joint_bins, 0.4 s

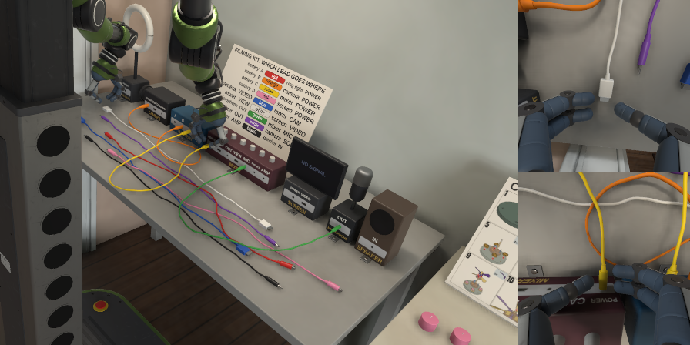R joints -41 24 44 -29 -91 -51, 456 49 41, -3 7 -100, -12 99 7, 24, tips 0 -21 129, 12 20 130, -12 20 131. L joints 35 12 59 -21 -103 -34, 370 470 28, 4 0 -100, -100 0 -4, 25, tips 0 22 129, 12 -20 130, -12 -21 130. Torso joints 816. Base. Camera -491 -863 742, 70 51 -50, 66 -73 18

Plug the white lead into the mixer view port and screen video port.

126 88 198 135 91 133 50 128 128 128 128 128 128 128 128 128 128 128 128 128 128 128 52 128 128 128 128 128 128 128 128 128 128 128 128 128
